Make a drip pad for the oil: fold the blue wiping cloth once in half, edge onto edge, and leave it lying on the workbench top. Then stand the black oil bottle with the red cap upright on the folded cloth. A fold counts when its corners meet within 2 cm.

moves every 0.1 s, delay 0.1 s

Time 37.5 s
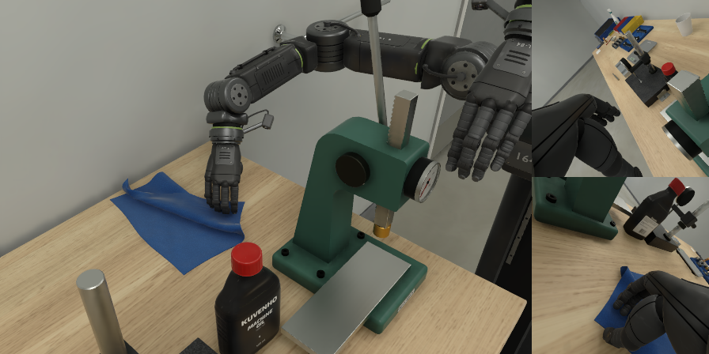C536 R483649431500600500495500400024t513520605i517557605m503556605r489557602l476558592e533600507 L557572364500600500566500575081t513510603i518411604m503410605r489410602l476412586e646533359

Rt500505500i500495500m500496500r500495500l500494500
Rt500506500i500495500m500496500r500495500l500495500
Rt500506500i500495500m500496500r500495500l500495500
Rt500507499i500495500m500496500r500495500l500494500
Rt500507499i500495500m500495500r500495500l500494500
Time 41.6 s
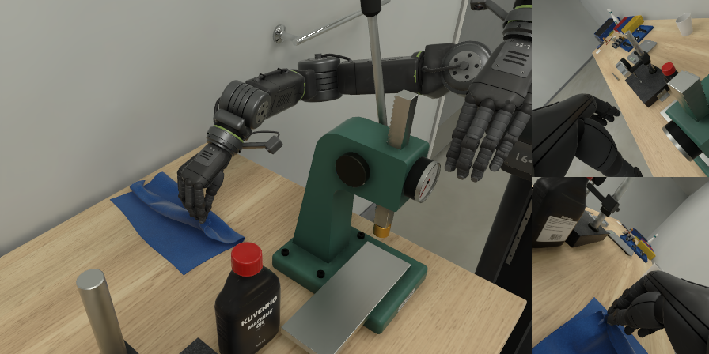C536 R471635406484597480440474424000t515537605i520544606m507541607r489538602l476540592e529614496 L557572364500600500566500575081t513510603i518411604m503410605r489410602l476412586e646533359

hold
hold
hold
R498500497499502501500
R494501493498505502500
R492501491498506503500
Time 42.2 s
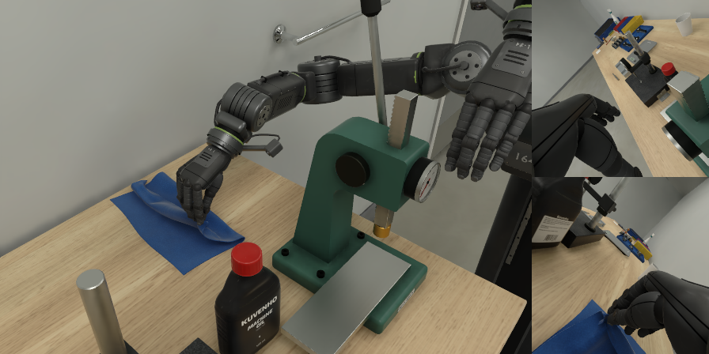C536 R470635406483596479438472426000t515537605i520544606m507541607r489538602l476540592e529615496 L557572364500600500566500575081t513510603i518411604m503410605r489410602l476412586e646533359

R492501490498506503500
R495500493
hold
R501499500499501501500
hold
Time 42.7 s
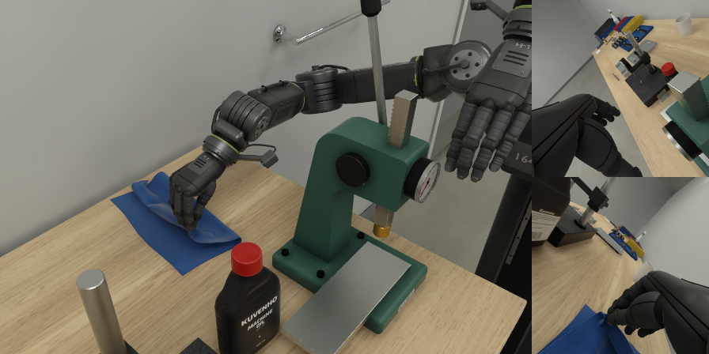C536 R467635402479595478435469431000t515537605i520544606m507541607r489538602l476540592e528619491 L557572364500600500566500575081t513510603i518411604m503410605r489410602l476412586e646533359

hold
hold
R501503498
R500507497500501500500
R500511495500501501500
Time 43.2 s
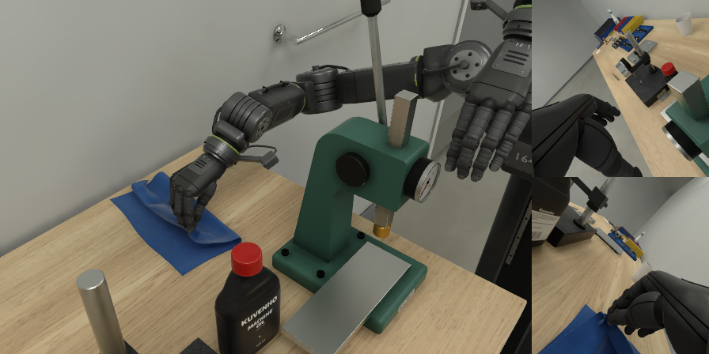C536 R467636402478595477434469431000t515537605i520544606m507541607r489538602l476540592e528619492 L557572364500600500566500575081t513510603i518411604m503410605r489410602l476412586e646533359

R500514494500502501500
R500516494499502501500
R499517494499502501500
R499515494
R500512495500501501500
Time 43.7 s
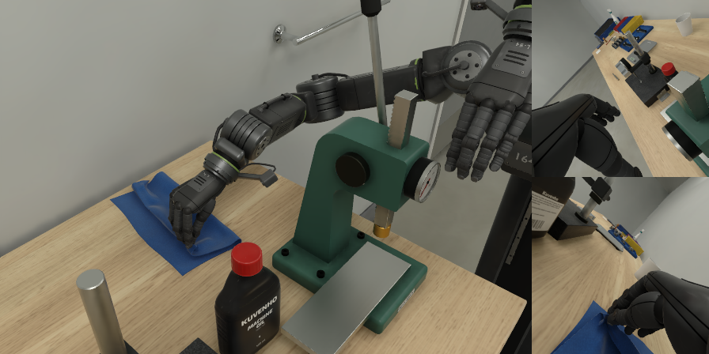C536 R466643400477595477433467433000t515537605i520544606m507541607r489538602l476540592e529623489 L557572364500600500566500575081t513510603i518411604m503410605r489410602l476412586e646533359

hold
R501502499
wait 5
R501498500
hold
hold
R501499500
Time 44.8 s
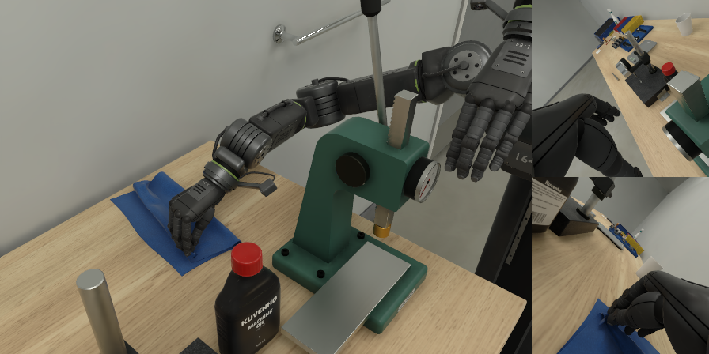C536 R466645398476594477433467434000t515537605i520544606m507541607r489538602l476540592e529625488 L557572364500600500566500575081t513510603i518411604m503410605r489410602l476412586e646533359

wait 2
Rt500523490i496488495m497492496r500502500l500502500
Rt499507496i498498498m497502498r500506500l498509501
Rt498489499i499512500m499514500r498517500l499516501
Rt499482499i500514500m500516500r500517500l500517500
Rt499480499i499513499m500514499r500512500l501511499
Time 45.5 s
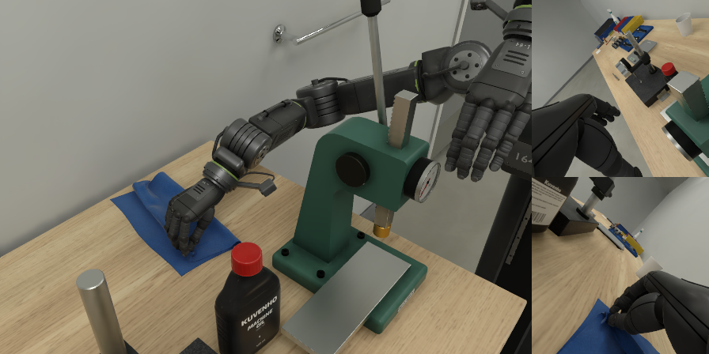C536 R466645398476594477433467434002t514534604i518550606m504548606r488548602l475551593e529625488 L557572364500600500566500575081t513510603i518411604m503410605r489410602l476412586e646533359

Rt499488500i499506499m499509499r501508500l501505499
Rt500496500m500504499l501504499
hold
R502496501t500501500
R503490501
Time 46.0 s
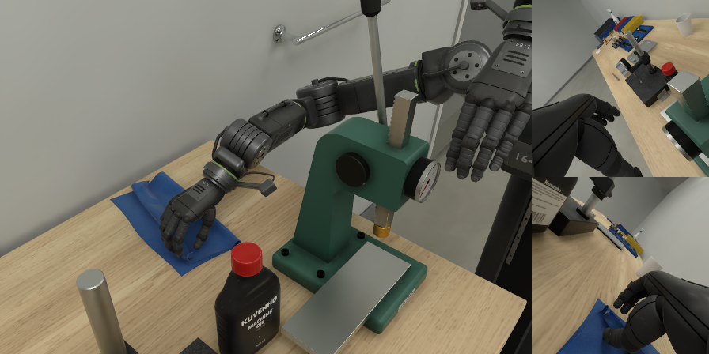C536 R466645398476594477433467434028t513519604i517559605m504559605r489559602l477561592e529625488 L557572364500600500566500575081t513510603i518411604m503410605r489410602l476412586e646533359

R504482503
R505473505
R503470512501500503500
R500473521502500506500
R494480534503500509500
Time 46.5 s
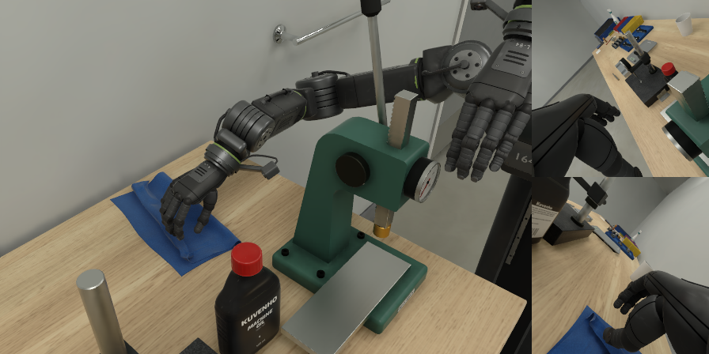C536 R466636401474594478433466434027t513519604i517559605m504559605r489559602l477561591e529622489 L557572364500600500566500575081t513510603i518411604m503410605r489410602l476412586e646533359

R489489544504500512500
R485495551505500515500
R483497553506500517500e513417540
R485497550507498517500e512403525
R487497549507497516500
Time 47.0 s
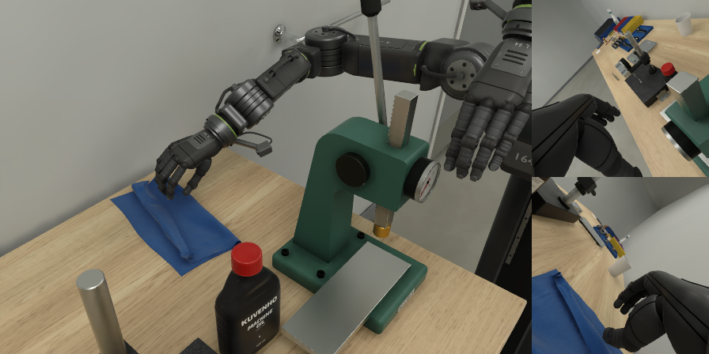C536 R459632422455588485441457432027t513519604i517559605m504559605r489559602l477561591e533603507 L557572364500600500566500575081t513510603i518411604m503410605r489410602l476412586e646533359

R488498551507498515500
R487499552506499514500
R488501545505500512500
R492501533504500509500
R496501519
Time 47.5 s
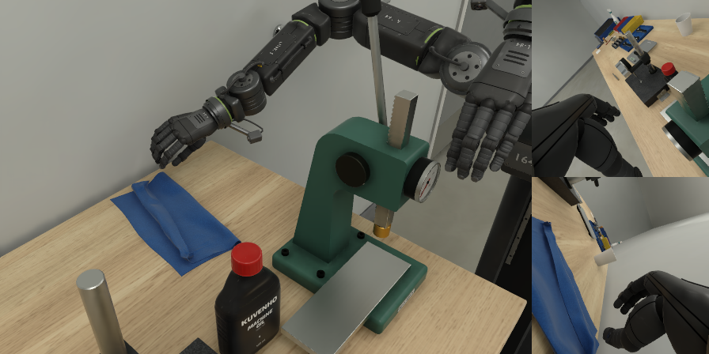C536 R452631443437577490453452426027t513519604i517559605m504559605r489559602l477561591e539583514 L557572364500600500566500575081t513510603i518411604m503410605r489410602l476412586e646533359

R499500508501500503500
hold
hold
R502500501
hold
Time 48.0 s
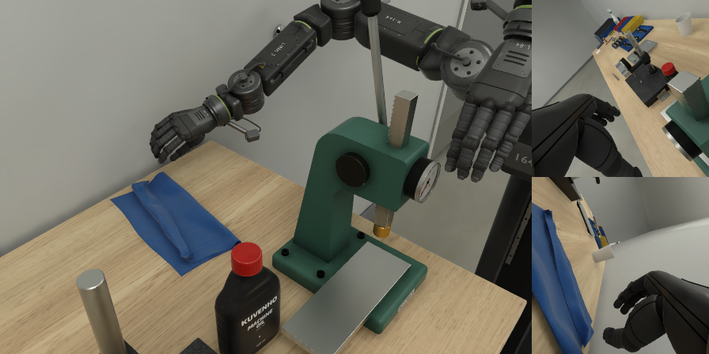C536 R451632446434575491455451425027t513519604i517559605m504559605r489559602l477561591e541584516 L557572364500600500566500575081t513510603i518411604m503410605r489410602l476412586e646533359

hold
hold
R499504499500501499500
R496511499499502497500
R492521498498503496500
R490527497498503495500
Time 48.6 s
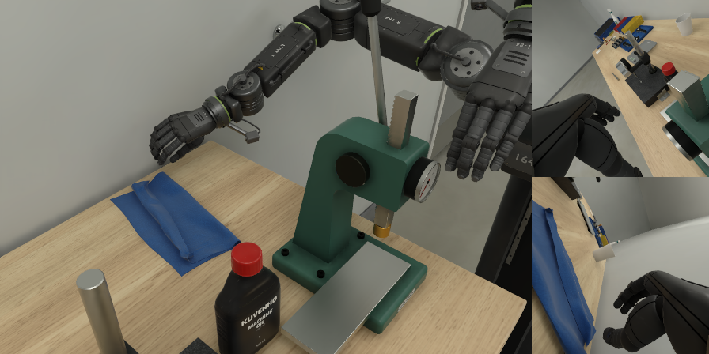C536 R450633446435576492453452426027t513519604i517559605m504559605r489559602l477561591e540585515 L557572364500600500566500575081t513510603i518411604m503410605r489410602l476412586e646533359

R491528497498502496500
R493524496
R490515494
R485507491500501500500
R480502489
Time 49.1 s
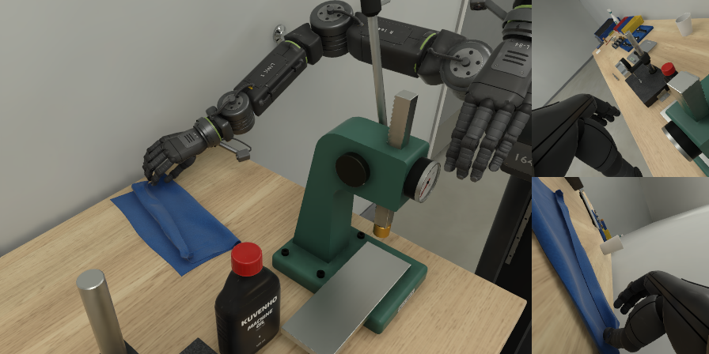C536 R446645444439579491449452428027t513519604i517559605m504559605r489559602l477561591e536593511 L557572364500600500566500575081t513510603i518411604m503410605r489410602l476412586e646533359

R478499488
R477499488
R478498487
R481498488
R485497490
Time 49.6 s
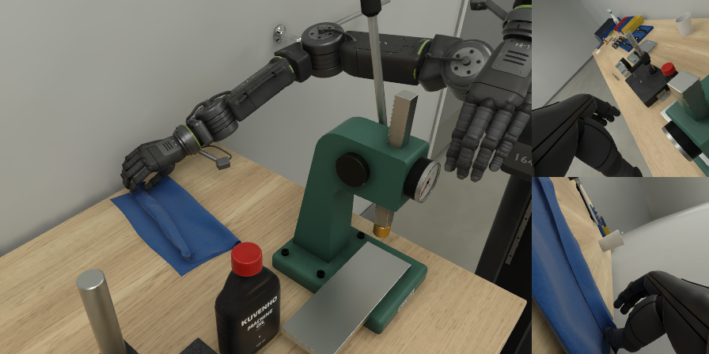C536 R436646439439579492448453429027t513519604i517559605m504559605r489559602l477561591e531602504 L557572364500600500566500575081t513510603i518411604m503410605r489410602l476412586e646533359

R491498494
R497498498
hold
hold
hold
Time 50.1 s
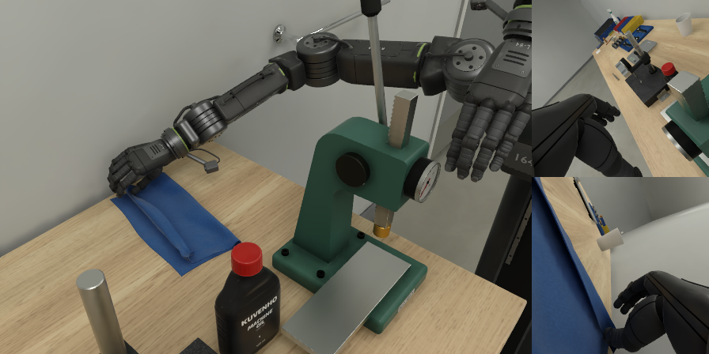C536 R431645437439579492448453429027t513519604i517559605m504559605r489559602l477561591e529605500 L557572364500600500566500575081t513510603i518411604m503410605r489410602l476412586e646533359

hold
hold
hold
R503499500
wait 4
R497500497
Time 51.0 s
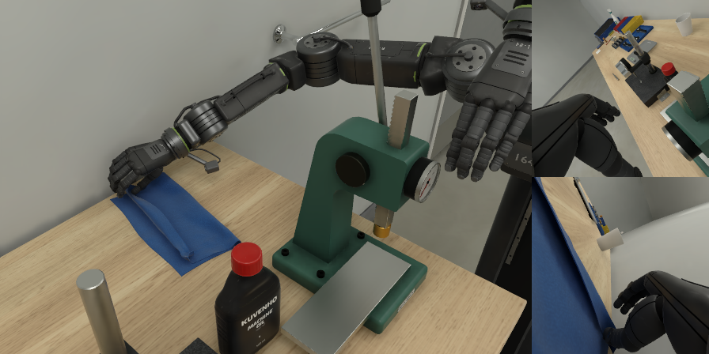C536 R431645437439579492448453429027t513519604i517559605m504559605r489559602l477561591e529605500 L557572364500600500566500575081t513510603i518411604m503410605r489410602l476412586e646533359

R492500495
R486500491
R484498490
R486492491
R492484493
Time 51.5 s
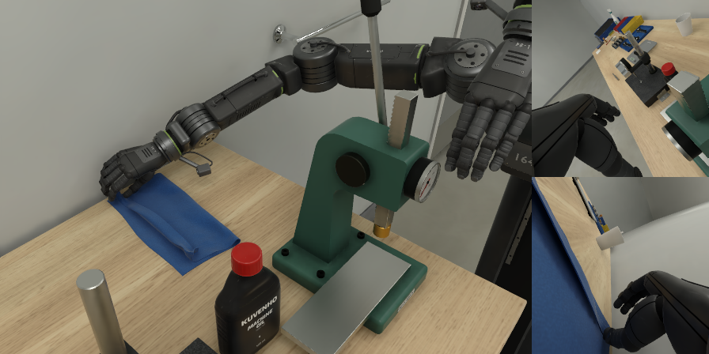C536 R427646434439579492448453429027t513520604i517559605m504559605r489559602l477561591e526606494 L557572364500600500566500575081t513510603i518411604m503410605r489410602l476412586e646533359

R501476494499499500500
R511472493498499499500
R524476487496497497500
R535483479494496495500
R543491472492495493500
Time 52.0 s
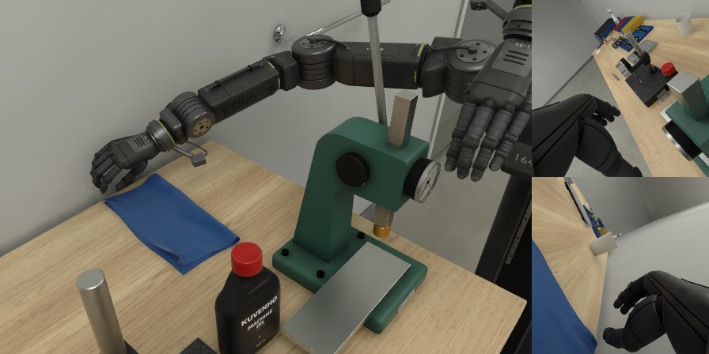C536 R427637430440580489449452429027t513520604i517559605m504559605r489559602l477561591e526603494 L557572364500600500566500575081t513510603i518411604m503410605r489410602l476412586e646533359

R547495468491495493500
R549497467491494492500
R550498467491494492500
R550498467490493492500
R549498467490493492500
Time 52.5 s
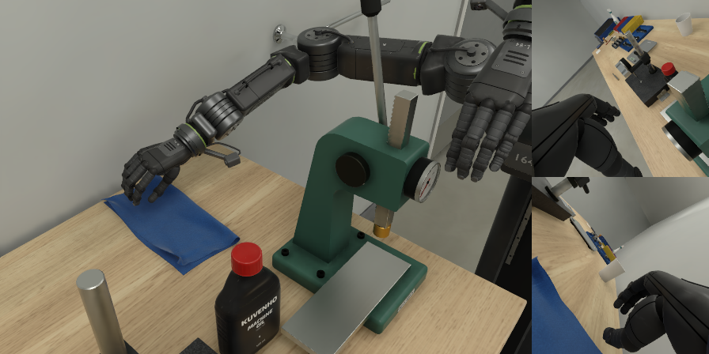C536 R447635417450583475449448431027t513520604i517559605m504559605r489559602l477561591e529601500 L557572364500600500566500575081t513510603i518411604m503410605r489410602l476412586e646533359

R547498468490494492500
R543499471491495493500
R534499477493495494500
R524499484
R513498492498498498500
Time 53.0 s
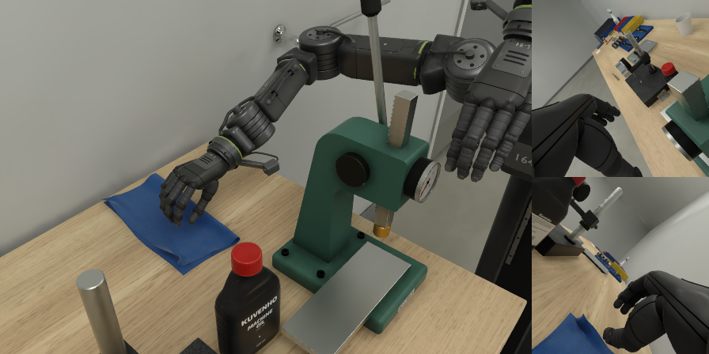C536 R466634403462583459449445434027t513520604i517559605m504559605r489559602l477561591e529602502 L557572364500600500566500575081t513510603i518411604m503410605r489410602l476412586e646533359

R506499497
hold
hold
hold
R501505498499499499500
R499511496499498498500
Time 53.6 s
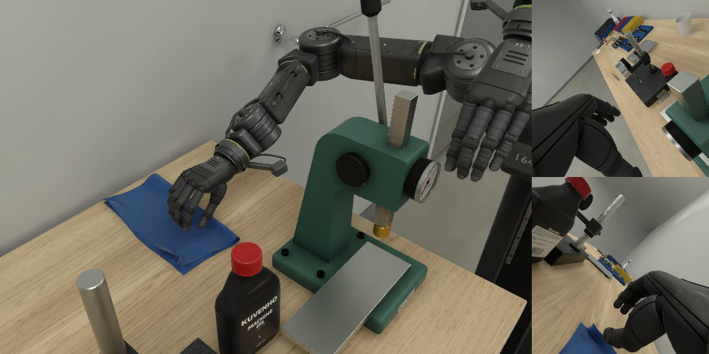C536 R469634401464583457449444435027t513520604i517559605m504559605r489559602l477561591e529602501 L557572364500600500566500575081t513510603i518411604m503410605r489410602l476412586e646533359

R498519493499497498500
R496523492499497498500
R496522491
R494517490
R493510486
